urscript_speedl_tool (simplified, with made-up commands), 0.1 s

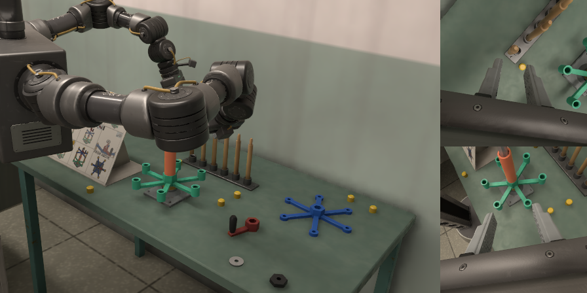R -10 483 1169, -37 71 60, 85 0 52, 53. L -98 552 1606, 40 91 -6, -15 0 -99, 32. Base. Camera 766, 2 40 92, 100 -6 0

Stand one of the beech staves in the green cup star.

right: speedl(in_tool([0.000, 0.000, 0.000, 0.00, 0.00, 0.00]), a=5)
right: rq_move(132)
left: speedl(in_tool([-0.002, 0.001, 0.119, 0.00, 0.00, 0.00]), a=5)
left: rq_move(180)
set_base([0.000, 0.000, 0.00])
